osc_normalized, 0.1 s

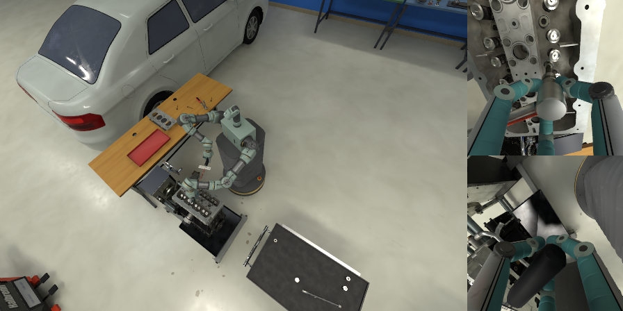R 355 -66 908, 21 -2 -98, -65 74 -15, 7, tips 0 -9 146, 9 6 146, -9 13 148. L 664 191 976, 15 7 -99, 75 64 16, 15, tips 0 24 145, 11 -4 145, -10 -3 145. Base. Camera 608 860 2515, -25 -43 -87, -78 62 -9

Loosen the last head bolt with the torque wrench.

[0.053, -0.057, 0.005, -0.012, 0.001, 0.054, 0.96, 0.000, -0.009, 0.008, 0.000, 0.000, 0.000, 0.010, 0.004, -0.003, 0.000, 0.000, 0.000, -0.008, -0.001, 0.045, 0.63, 0.000, 0.000, 0.000, 0.000, 0.000, 0.000, 0.000, 0.000, 0.000, 0.000, 0.000, 0.000]
